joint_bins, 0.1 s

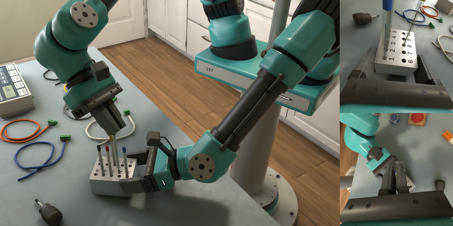R joints -15 62 46 25 69 96, 793 32 196, -2 69 -72, 100 2 -1, 6. L joints 1 61 79 94 40 37, 763 30 43, 54 -79 -31, -83 -56 0, 75. Camera 1120 451 606, -62 -52 -59, -64 77 0

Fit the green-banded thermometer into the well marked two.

128 128 128 128 128 128 0 128 128 128 128 128 128 176
